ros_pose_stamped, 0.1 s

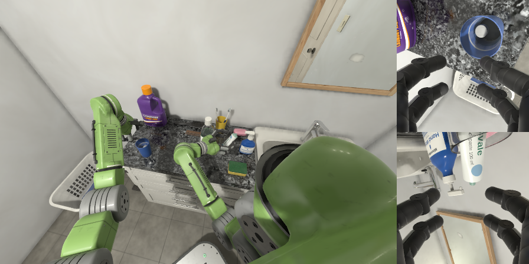R 418 -433 975, -2 -97 -24, 97 -8 22, 50, tips 19 -33 146, 18 33 147, -18 33 147, -18 -33 146. L 704 -50 998, 37 -16 -91, -74 53 -40, 36, tips 19 26 147, 18 -26 146, -18 -25 146, -18 25 146. Camera 101 -46 1518, 58 -39 -71, -56 -83 0
right_pose: {position: {x: 0.4176, y: -0.4334, z: 0.9754}, orientation: {x: 0.623, y: 0.484, z: -0.387, w: 0.478}}
right_gripper: {position: 0.0498}
right_thumb: {thumb_x: 0.0185, thumb_y: -0.0327, thumb_z: 0.1464}
right_index: {index_x: 0.0184, index_y: 0.0331, index_z: 0.1465}
right_middle: {middle_x: -0.0184, middle_y: 0.0331, middle_z: 0.1466}
right_ring: {ring_x: -0.0184, ring_y: -0.0327, ring_z: 0.1464}
left_pose: {position: {x: 0.7035, y: -0.0504, z: 0.9984}, orientation: {x: -0.454, y: 0.866, z: -0.163, w: 0.131}}
left_gripper: {position: 0.0364}
left_thumb: {thumb_x: 0.0185, thumb_y: 0.0260, thumb_z: 0.1466}
left_index: {index_x: 0.0184, index_y: -0.0264, index_z: 0.1463}
left_middle: {middle_x: -0.0184, middle_y: -0.0253, middle_z: 0.1462}
left_ring: {ring_x: -0.0184, ring_y: 0.0255, ring_z: 0.1462}

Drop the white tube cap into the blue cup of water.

right_pose: {position: {x: 0.4049, y: -0.4094, z: 1.0027}, orientation: {x: 0.624, y: 0.482, z: -0.390, w: 0.476}}
right_gripper: {position: 0.0504}
right_thumb: {thumb_x: 0.0185, thumb_y: -0.0329, thumb_z: 0.1464}
right_index: {index_x: 0.0184, index_y: 0.0330, index_z: 0.1465}
right_middle: {middle_x: -0.0184, middle_y: 0.0336, middle_z: 0.1465}
right_ring: {ring_x: -0.0184, ring_y: -0.0325, ring_z: 0.1463}
left_pose: {position: {x: 0.7030, y: -0.0428, z: 1.0315}, orientation: {x: -0.454, y: 0.867, z: -0.161, w: 0.130}}
left_gripper: {position: 0.0367}
left_index: {index_x: 0.0184, index_y: -0.0265, index_z: 0.1462}
left_middle: {middle_x: -0.0184, middle_y: -0.0256, middle_z: 0.1463}
left_ring: {ring_x: -0.0184, ring_y: 0.0258, ring_z: 0.1462}
